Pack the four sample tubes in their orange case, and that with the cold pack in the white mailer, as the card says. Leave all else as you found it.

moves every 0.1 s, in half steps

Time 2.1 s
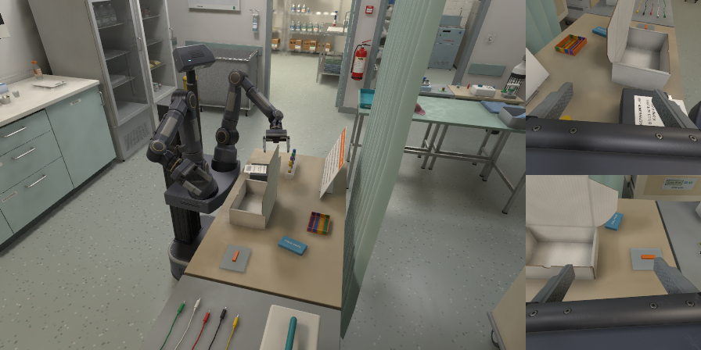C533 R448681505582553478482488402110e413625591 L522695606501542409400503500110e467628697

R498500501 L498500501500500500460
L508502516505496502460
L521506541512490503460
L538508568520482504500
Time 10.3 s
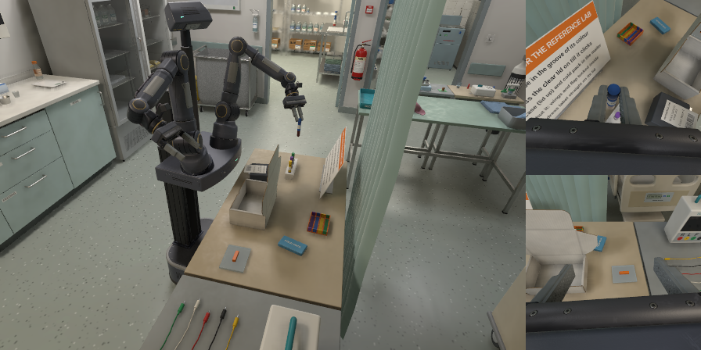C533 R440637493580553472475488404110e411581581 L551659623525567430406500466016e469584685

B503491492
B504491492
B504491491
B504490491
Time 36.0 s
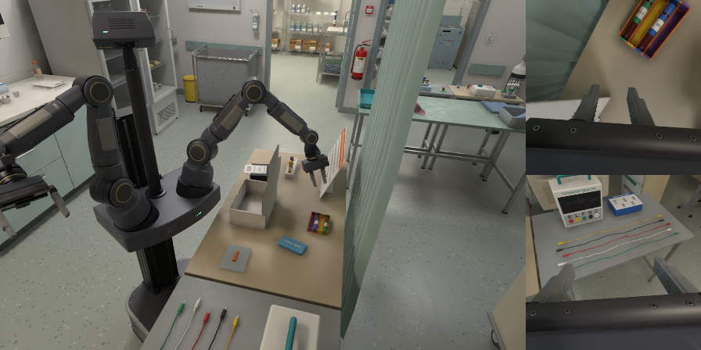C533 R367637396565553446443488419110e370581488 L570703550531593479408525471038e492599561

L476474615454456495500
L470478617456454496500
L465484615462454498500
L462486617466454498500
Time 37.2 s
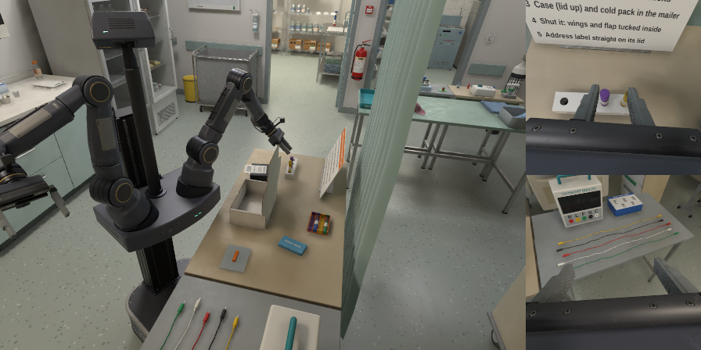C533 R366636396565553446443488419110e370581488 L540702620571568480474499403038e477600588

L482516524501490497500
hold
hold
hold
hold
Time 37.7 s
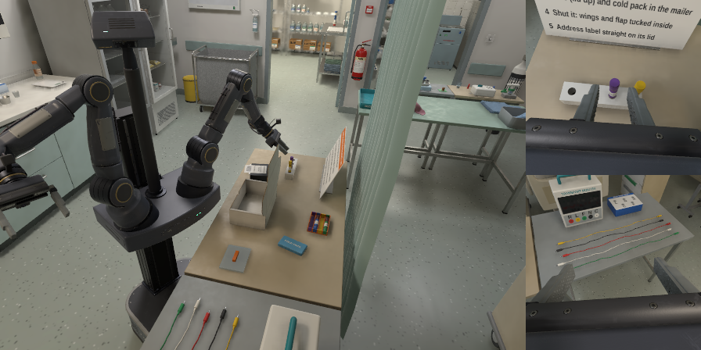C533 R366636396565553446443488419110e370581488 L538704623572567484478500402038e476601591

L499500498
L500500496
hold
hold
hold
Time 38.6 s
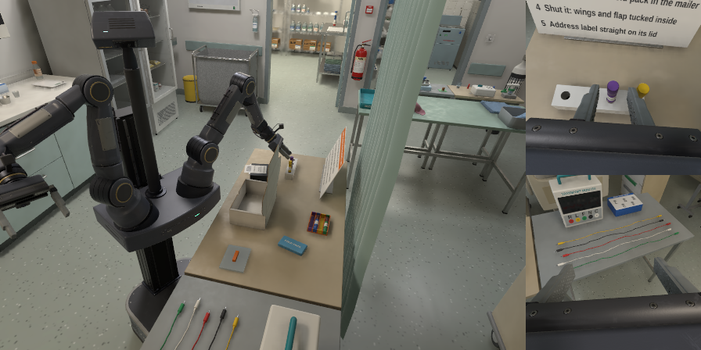C533 R367636396565553446443488419110e370581488 L542711621572567483477500403038e480605593

L515520495
L509510496
L504504498
hold
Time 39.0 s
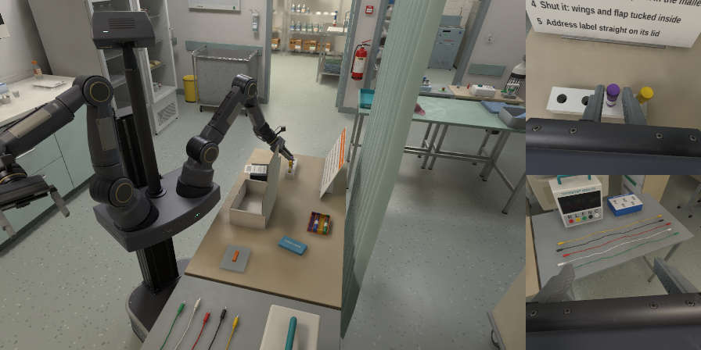C533 R366636396565553446443488419110e370581488 L544713621572567483478500403018e482607594

hold
hold
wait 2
L497472499
L499446498
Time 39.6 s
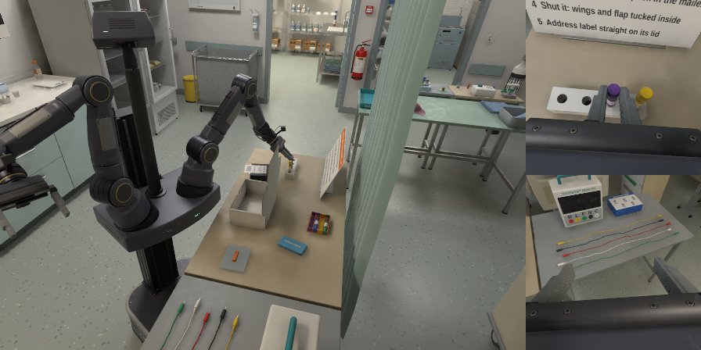C533 R367636396565553446443488419110e370581488 L544711621573567483478500403016e481606593

L507442490502504499500
L517456479501510502500
L540470453502522504500
L559484427504534505500
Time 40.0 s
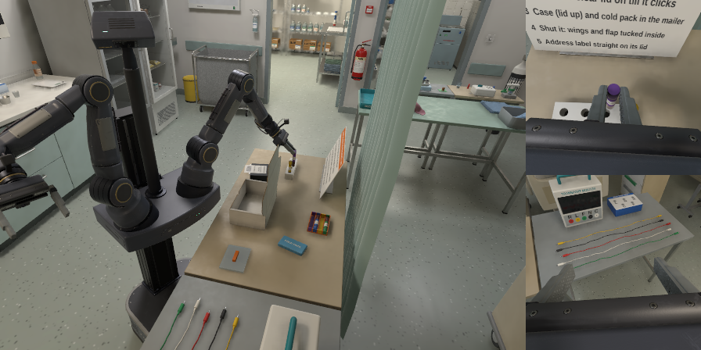C533 R366636396565553446443488419110e370581488 L548702616570568478470501405016e479601588

L563494403510544508500
L554502393516548510500
L546504384522548510500
L536508382527548510500
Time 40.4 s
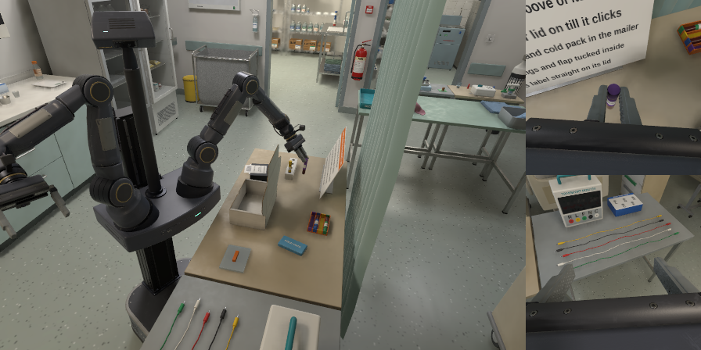C533 R367636396565553446443488419110e370581488 L561702593555576464439507421016e484601582

L525510383532546512500
L517512384535544513500
L508514384538540511500
L503516386543538511500
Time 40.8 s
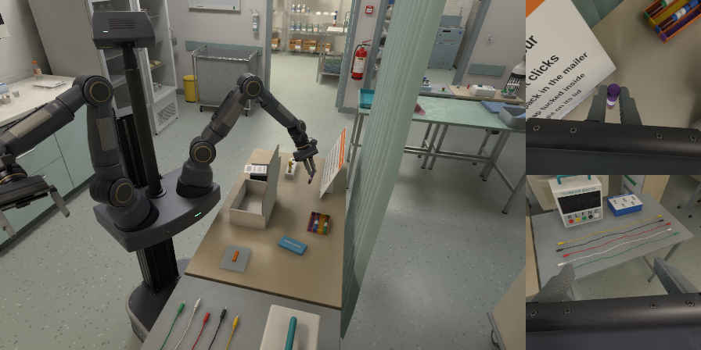C533 R367636396565553446443488419110e370581488 L565705567536589471415518450016e489599570

L497516384545538512500
L494518386548536513500
L490520388550534512500
L486520388550534512500
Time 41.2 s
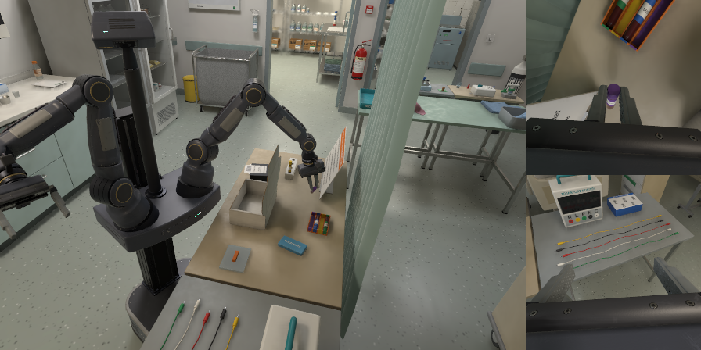C533 R367637396565553446443488419110e370581488 L564709543522597497404521482016e494599547

L482520389551534514500
L479520393551532514500
L477526394551534516500
L477532403549532515500
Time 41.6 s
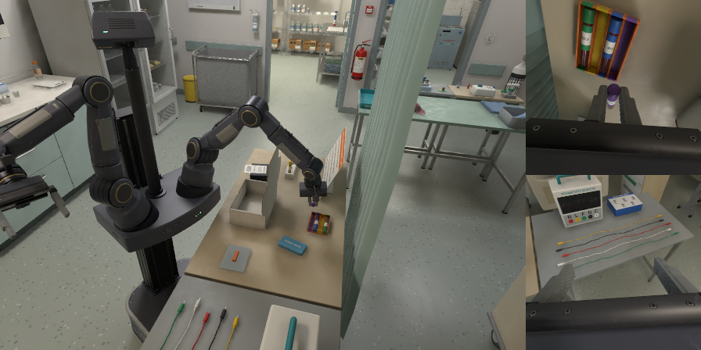C533 R367637396565553446443488419110e370581488 L560715519515594530402511514016e494608515

L481536425536524512500
L487534453524516509500e503552446
L495522480511510504500
L497508495
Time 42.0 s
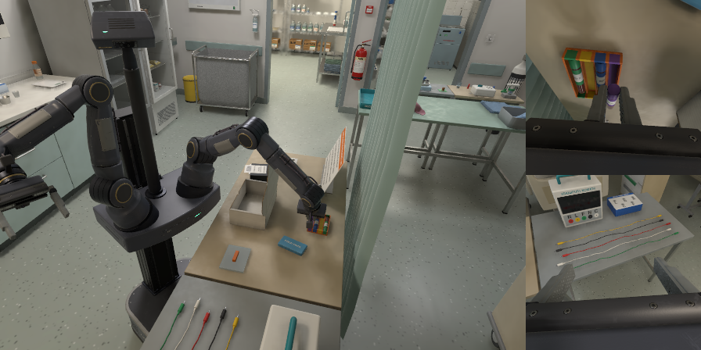C533 R366637395565553446443488419110e370580488 L558721507514587547404500529016e494619501

L498500501498500501500
L498498501
hold
hold
hold
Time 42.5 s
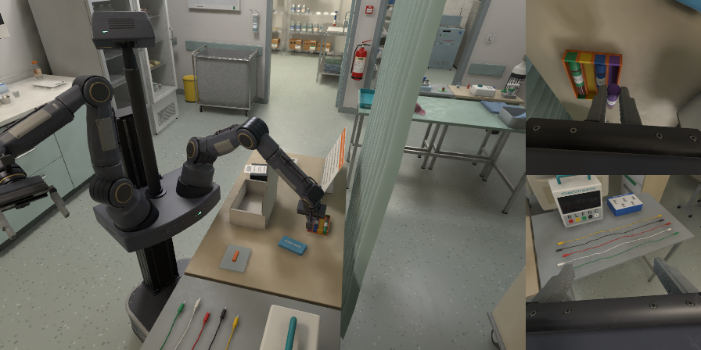C533 R366637396565553446443488419110e370580488 L558721507514588546404500529016e494619501

L499498503
L498498505
hold
hold
hold
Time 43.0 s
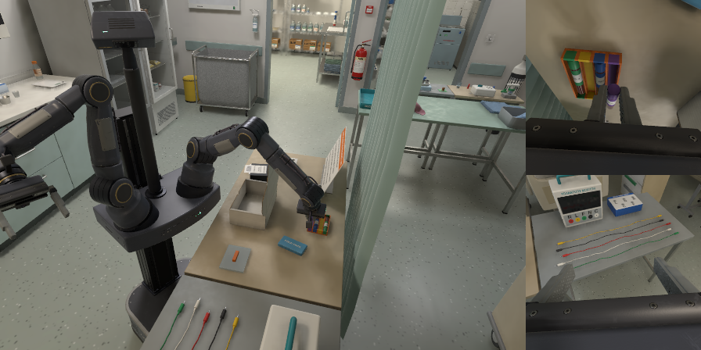C533 R366637396565553446443488419110e370580488 L558721507514588546404500529016e494619502

L503520503498500501510
L506540504498498501500
L503538503
L501526502
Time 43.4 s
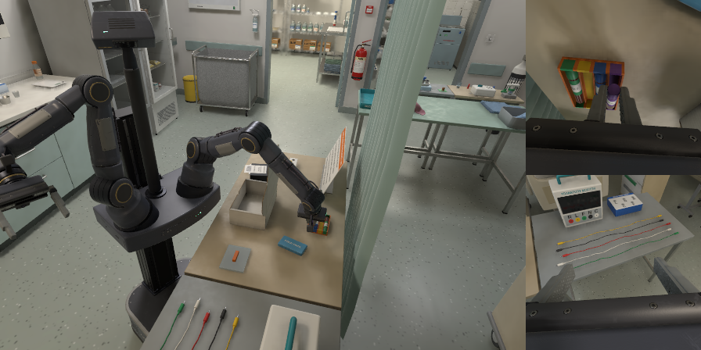C533 R367637396565553446443488419110e370580488 L559728508513588546404500528016e496623501

L498512501
hold
hold
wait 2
L499476503498500501500
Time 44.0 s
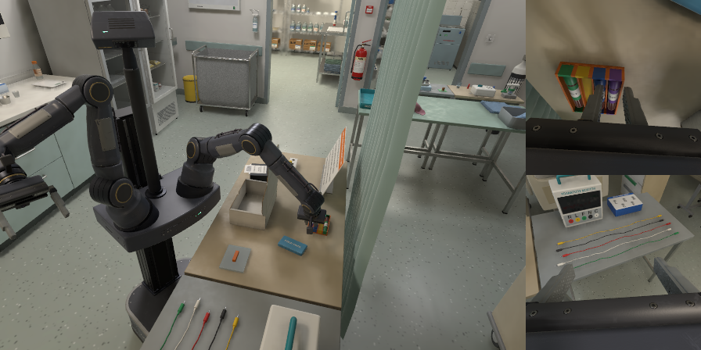C533 R366637396565553446443488419110e370580488 L559730508513588546404500528026e497625500

L500454509496498500512
L506448532481492493500
L514452559464484488500
L520456586454476486500
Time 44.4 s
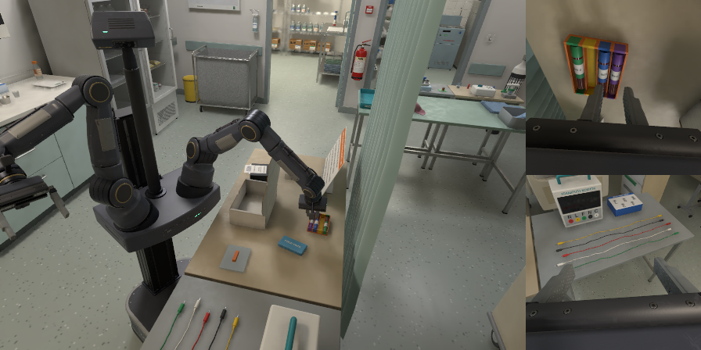C533 R366637395565553446443488419110e370580488 L560720514515593534403508521034e495613511

L523456602447470485500
L519460608445466486500
L517462613445462486500
L514464610448462489500
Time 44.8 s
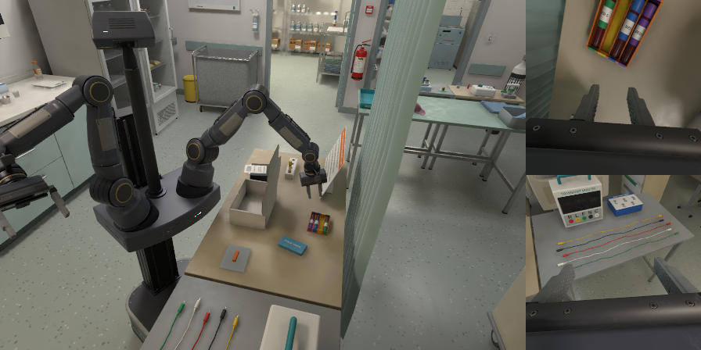C533 R367637396565553446443488419110e370580488 L565711537521598499403521490038e495601543

L510464612451460490500
L503468616452456491500
L496472621453454493500
L486476621455452494500
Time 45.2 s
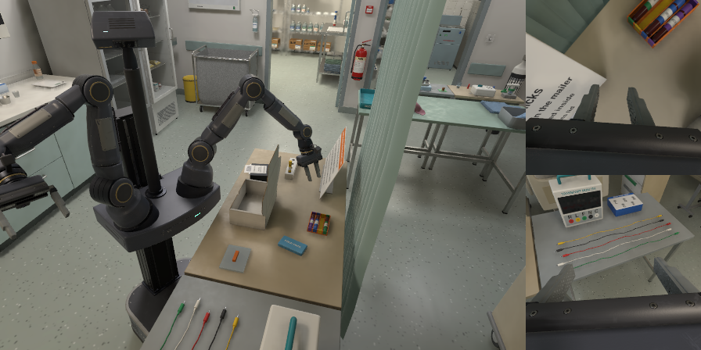C533 R367637396565553446443488419110e370580488 L566704563532590472414516452038e490599568

L476478619459452492500
L462482619463452491500
L450488616467454491500
L437492606475458489500
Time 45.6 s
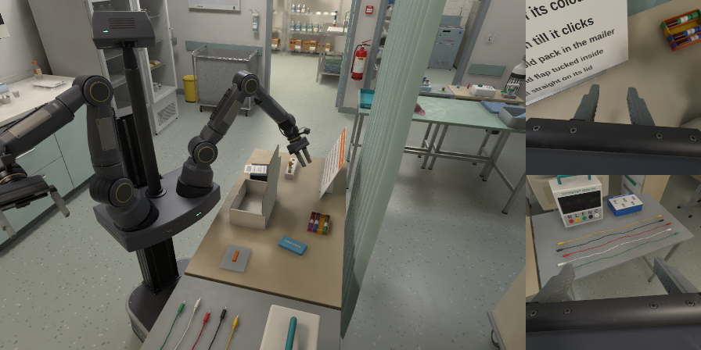C533 R367636396565553446443488419110e370580488 L559701588549578463437503422038e483599580

L423496600482460489500
L411502589488466488500
L412508576494474487500
L433514551498482490500
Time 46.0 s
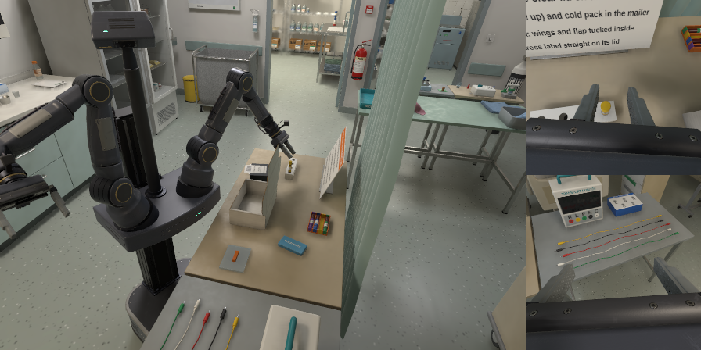C533 R366636396565553446443488419110e370580488 L541701608565570470459499409038e477598586

L453520533499488494500
L480514514500496496500
L495504503
hold
